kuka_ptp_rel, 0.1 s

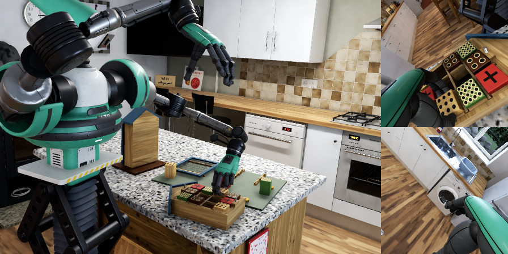R joints 121 22 -78 94 -96 100 -109, 431 7 526, 0 0 -100, 100 0 0, 96, tips 15 -12 123, 21 106 124, 4 106 125, -13 107 122, -28 104 102. L joints 12 71 -26 94 -72 76 91, 356 350 80, -1 0 -100, 6 100 0, 37, tips 15 -19 124, 24 -71 125, 6 -71 125, -10 -43 55, -22 -42 51. Torso joints 405. Base. Camera 797 -815 608, -43 87 -23, 89 45 5

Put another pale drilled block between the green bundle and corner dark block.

L: PTP_REL {A1 0.05, A2 -0.13, A3 -0.08, A4 -0.14, A5 -0.10, A6 0.00, A7 -0.07}
L: GRIP(22.5)
